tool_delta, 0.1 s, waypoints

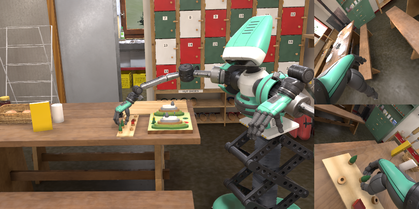R -230 652 1805, -4 100 -2, -90 -4 -43, 24, tips 15 27 124, 23 67 125, 6 66 125, -10 40 66, -21 39 59. L 354 408 998, 1 100 0, 96 -1 27, 96, tips 15 12 123, 21 -106 124, 4 -106 125, -13 -107 122, -28 -104 102. Base. Camera 693, -1 29 96, 100 3 0

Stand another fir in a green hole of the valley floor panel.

R500500500499500501490t500505500i500495500m500493500r500500500l499499499 L500500500501500500500 B500501500
